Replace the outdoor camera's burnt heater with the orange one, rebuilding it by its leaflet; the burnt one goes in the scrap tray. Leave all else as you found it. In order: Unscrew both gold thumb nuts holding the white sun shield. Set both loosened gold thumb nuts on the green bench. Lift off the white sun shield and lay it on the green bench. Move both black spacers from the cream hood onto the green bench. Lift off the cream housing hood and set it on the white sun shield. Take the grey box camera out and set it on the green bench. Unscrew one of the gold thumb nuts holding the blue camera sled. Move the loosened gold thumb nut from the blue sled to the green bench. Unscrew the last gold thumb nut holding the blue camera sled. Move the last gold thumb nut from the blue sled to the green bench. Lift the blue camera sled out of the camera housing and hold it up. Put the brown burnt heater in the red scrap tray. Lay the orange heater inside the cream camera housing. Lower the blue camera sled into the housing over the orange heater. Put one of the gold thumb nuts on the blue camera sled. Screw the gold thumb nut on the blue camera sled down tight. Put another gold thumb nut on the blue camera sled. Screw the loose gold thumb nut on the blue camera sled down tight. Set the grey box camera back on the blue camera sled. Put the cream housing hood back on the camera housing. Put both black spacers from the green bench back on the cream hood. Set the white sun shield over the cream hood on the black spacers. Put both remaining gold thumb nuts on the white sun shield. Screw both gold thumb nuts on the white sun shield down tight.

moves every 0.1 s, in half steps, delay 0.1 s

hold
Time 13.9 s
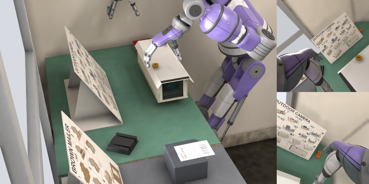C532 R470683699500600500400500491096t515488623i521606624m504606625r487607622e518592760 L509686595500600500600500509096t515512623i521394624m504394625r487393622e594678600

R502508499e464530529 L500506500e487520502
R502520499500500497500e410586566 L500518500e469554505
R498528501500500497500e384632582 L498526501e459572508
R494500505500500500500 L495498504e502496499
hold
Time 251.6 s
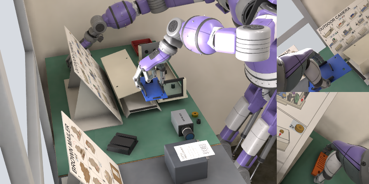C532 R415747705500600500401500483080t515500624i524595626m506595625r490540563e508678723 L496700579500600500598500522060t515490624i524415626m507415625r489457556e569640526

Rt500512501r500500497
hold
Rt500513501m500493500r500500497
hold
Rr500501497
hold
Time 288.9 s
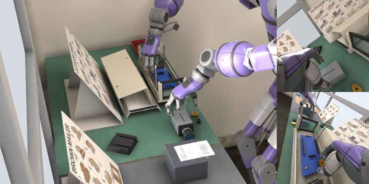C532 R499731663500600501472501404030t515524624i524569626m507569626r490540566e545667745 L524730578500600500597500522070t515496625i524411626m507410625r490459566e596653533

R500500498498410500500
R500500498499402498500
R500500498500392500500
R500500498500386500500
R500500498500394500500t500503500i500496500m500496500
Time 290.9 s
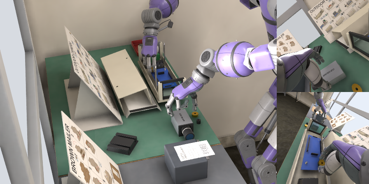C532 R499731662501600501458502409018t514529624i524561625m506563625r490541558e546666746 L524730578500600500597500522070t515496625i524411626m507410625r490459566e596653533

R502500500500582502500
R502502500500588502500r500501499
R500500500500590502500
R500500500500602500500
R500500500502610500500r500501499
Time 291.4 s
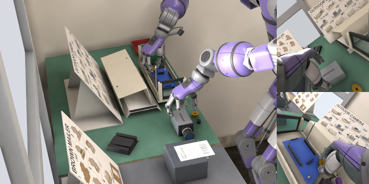C532 R499731662501600500410501457018t514529624i524561625m506563625r490542557e545671743 L523730578500600500597500522070t515496625i524411626m507410625r490459566e596653533

R500500500501618502500
R500500500501610502500e461532413
R502500500502572500500
R502500500502530500500
hold
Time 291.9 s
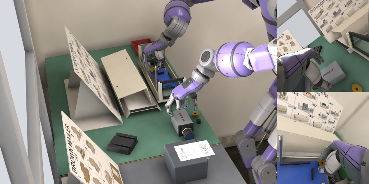C532 R499731662500600500407500537018t514529624i524561625m506562625r490543556e538678727 L523730578500600500597500522070t515496625i524411626m507410625r490459566e596653533

Rt502508498i498495498m500495498
R500500500502498499500t501506499i499496499m500496499
Rt500502500i500499500m500499500
R502500500500496500500t499500500i501500500m500501500
R502500500500494500500t500499500i500501500
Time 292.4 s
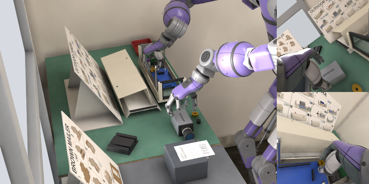C532 R499731662500600501407500537020t514528624i524562626m506563626r490543556e538678727 L523730578500600500597500522070t515496625i524411626m507410625r490459566e596653533

R500500500500488500500t500498500i500502500m500502500
R500500500500452498500t500498500i500502500m500502500
R500500500500412498500t500496500i500506500m500505500r500499502e529472570
R501500502500390500500t500498500r500499505
R501498502498386500500t501499500i499504500r500499505
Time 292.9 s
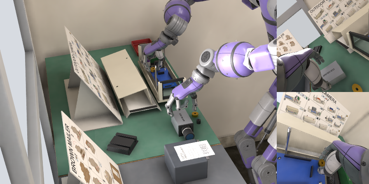C532 R499731662501600501400501495028t514525624i525567626m506567626r490542557e542673739 L524730578500600500597500522070t515496625i524411626m507410625r490459566e596653533

R500500500498394500500r500499506e530466554
R498498500498404500500r500499505
R498498500498410500500r500499504e507464516
R498498500498416500500
R498498501498422500500
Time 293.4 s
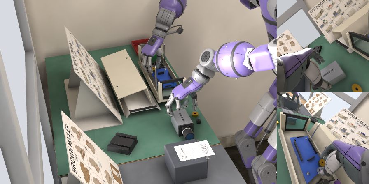C532 R500731663500600502441502420030t515524624i524569626m506569626r490541565e546665746 L524729578500600500597500522070t515496625i524411626m507410625r490459566e596653533

R498500500499422498500r500500501
R498498500498416500500e482528471
R500498498498412500500e477542458
R502500499498400500500
R500498498500392500500
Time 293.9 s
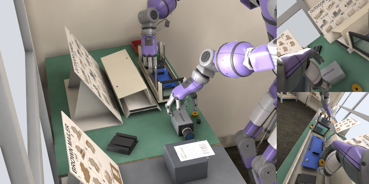C532 R499731663500600501511501401030t515524624i524569626m506569626r490540566e541672737 L524730578500600500597500522070t515496625i524411626m507410625r490459566e596653533

R500500498500388500500
R499500498500394498500t500503500i500496500m500496500
R500500500500428498500t500505500i500493500m500494500e472492428
R500500500502468500500t500505500
R499500504503490503500t500500499i500493500m500494500
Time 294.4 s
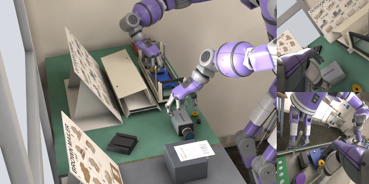C532 R499731662501600500580499439021t515528625i524564626m506564626r490540566e533672719 L523730578500600500597500522070t515496625i524411626m507410625r490459566e596653533

Rt500499500i500498500m500494500
R500500500502496500500t500502499i500497499m500499499
R498500501500504500500t501508499i499496498m500497498r500500499
R498502501500544500500t501513497i499493498m500495497r500500497
R498500501500588502500t501511498i499494498
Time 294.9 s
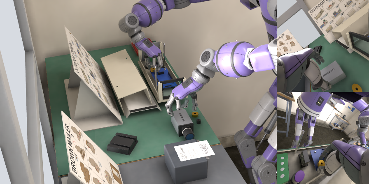C532 R499731662500600501574500432018t515529624i524562626m506562625r490541565e534673721 L523730578500600500597500522070t515496625i524411626m507410625r490459566e596653533

R500500502500610502500i498492498r500500497e544496603
R500500502500614500500t501511497m500494497r500500497
R500500502500610500500t501513496i498491497m500493497
R500502502500598502500r500500497
R500500502500592502500t502512497
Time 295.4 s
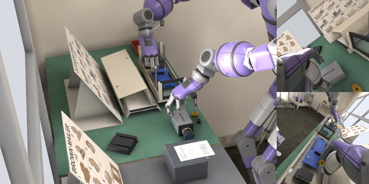C532 R499731662500600502497502400017t514530624i524562626m506562625r490541561e544670743 L524730578500600500597500522070t515496625i524411626m507410625r490459566e596653533

R500500502498586500500r500501497
R501500502498584500500
R502500500500586502500
R502502500501592502500r500501498
R500500500500596502500
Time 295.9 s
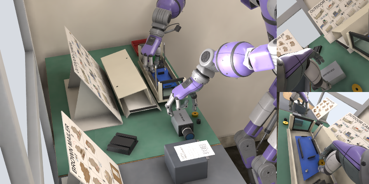C532 R499731662501600501429501430017t514530624i524562626m506562625r490542557e547671746 L523730578500600500597500522070t515496625i524411626m507410625r490459566e596653533

R500500500500606502500
R500500500501612502500e464530436
R500500500501618502500
R500500500501608502500t501509498i499494498m500495498r500501500
R502500500502566500500t500503500i500498500m500499500r500501500
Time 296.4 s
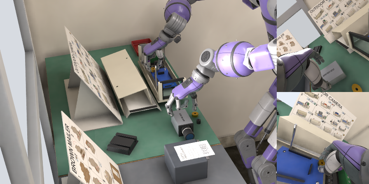C532 R499731662500600500404500527017t515530624i524562626m506562625r490543556e539679730 L523730578500600500597500522070t515496625i524411626m507410625r490459566e596653533

R502500500502522500500t500499500i500501500m500501500r500499500
R500500500502500500500i500502500m500501500r500499500
R500500500500486500500t501498500i499502500m500502500
R500500500500448498500t500498500i499502500m500502500e514478544
R500500502500408498500t500496500i500506500m500505500r500500502
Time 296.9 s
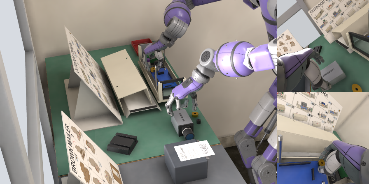C532 R499731662501600501402500521023t515527624i524565626m506565626r490542556e540679731 L523730578500600500597500522070t515496625i524411626m507410625r490459566e596653533

R501500502500390500500t500497500i500505500r500499505
R502500500498386500500r500498507e538464573
R500498498498396500500r500498506
R498498500498404500500r500499505e513460532
R500500500499410498500r500500503
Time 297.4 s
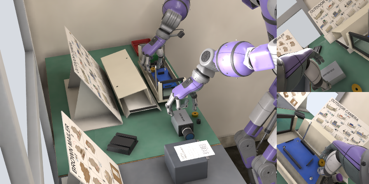C532 R500731662501600502424502434030t514524624i524569626m506569626r490540564e547670746 L524730578500600500597500522070t515496625i524411626m507410625r490459566e596653533

R498498501498416500500
R498496501498418500500
R498500500498416500500
R499500498498414500500
R500500498499410498500
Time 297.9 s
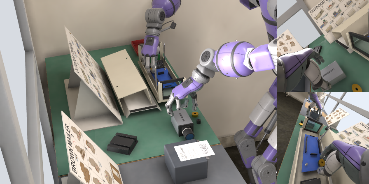C532 R499731663500600501489501401030t514524624i524570626m506569626r490540566e544669743 L524730578500600500597500522070t515496625i524411626m507410625r490459566e596653533

R500498498499400498500
R500500498498390500500
R500500498500386500500
R500500498500398500500t501504500i500494500m500495500
R500498498500436500500t501505500i500493500m500494500e476492435
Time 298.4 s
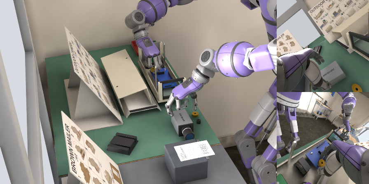C532 R499731663501600500567500426030t514524624i524569626m506569626r490540566e534673722 L523730578500600500597500522070t515496625i524411626m507410625r490459566e596653533

R500500502502474500500t500505500i500492500m500494500
R501500502502492500500t500500499i499492500m500494500
R500502500502494500500i499497499m500494499
Rt501506499i499496499m500498499
R498500501502510500500t501513498i499495498m500498498r500501498
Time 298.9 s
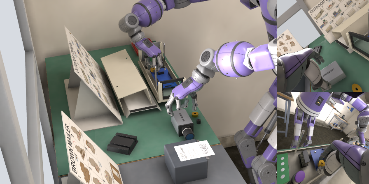C532 R499731662501600500581500442021t515526624i524561626m506561626r490540566e533672717 L524730578500600500597500522070t515496625i524411626m507410625r490459566e596653533

R498500501501554502500t501518496i499492497m500496497r500500497
R500500502500594502500t501516496m500494497
R500500502500614502500i498490497m500492497r500500497e547494607
R500500500500616500500t503515496r500500497
R500500500498604501500
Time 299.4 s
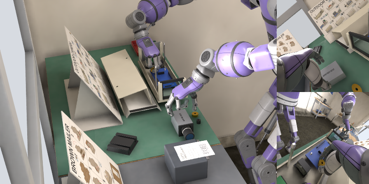C532 R499731663500600502530502405018t514529624i524561626m507563625r490540562e541671737 L524730578500600500597500522070t515496625i524411626m507410625r490459566e596653533

R500500502498596501500r500500497
R500500502500588502500
R500502502500584500500
R500502502500582500500m499492497r500501498
R502502500500584500500
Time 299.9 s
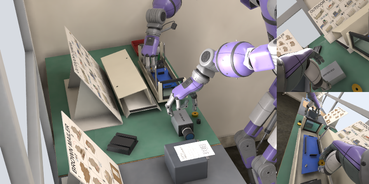C532 R499731662501600501445501416018t514529624i524561626m507563625r490541558e547668747 L524730578500600500597500522070t515496625i524411626m507410625r490459566e596653533

R502502500500592502500
R500500500500598502500r500501499
R500500502502606500500
R500500502502612500500e463530432
R500500500502618500500
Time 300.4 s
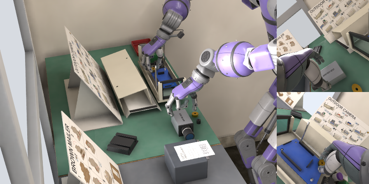C532 R499731662501600500401501490018t515529624i524561626m506562625r490542556e543675738 L524730578500600500597500522070t515496625i524411626m507410625r490459566e596653533

R500500500501604502500
R502500500501564502500t503513496i499491497m500493497r499501499e478516446
hold
Rt503512497i499492498m499494498
R500500500500500498500t502511497i498494498
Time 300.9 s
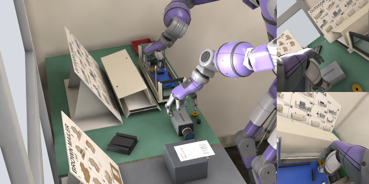C532 R499731663500600501407499538018t515529624i525561626m507562625r489543555e538679727 L523730578500600500597500522070t515496625i524411626m507410625r490459566e596653533

Rt502512497i498493498
Rt502511498
Rt501507499i499495499m500497499
R502500500500498500500t500502500i500499500m500499500
R502500500500496500500t500499500i500501500m500501500
R502500500500494500500i500501500m500501500
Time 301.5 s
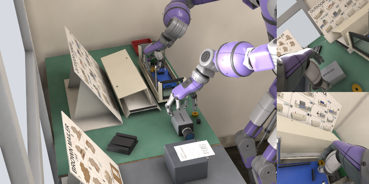C532 R499731663500600501407500537020t515528625i525562627m506563626r489543555e538679727 L523730578500600500597500522070t515496625i524411626m507410625r490459566e596653533

R500502500500482500500t500498499i500502499m500502499
R500502500500444500500t500497499i500502499m500502499
R500500500498408500500t500495500i499507499m500506500r500499503
R500498502498390500500t500497500m500505500r500499505e540464583
R500498502498388500500t500500501i499504500r501499505
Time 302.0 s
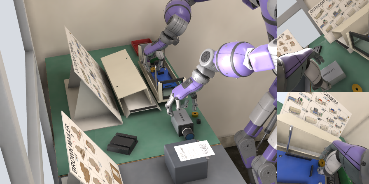C532 R499731662500600501400501492029t515524624i524567626m506568625r489543557e543675740 L524730578500600500597500522070t515496625i524411626m507410625r490459566e596653533

R500498500498394500500t500501500m501501500r501499505
R500500500498402500500i500499500r500499505e514462530
R498498500498412500500r500499505
R498498501498418500500r500499503
R498498501498422500500
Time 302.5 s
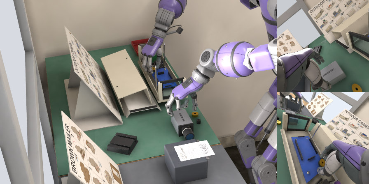C532 R500731663501600501443501418030t515524624i524569626m507570625r490541565e547667747 L524730578500600500597500522070t515496625i524411626m507410625r490459566e596653533

R498500501500420500500
R498498500500414500500
R501498496498410500500
R500500498498398500500
R500500498498392500500
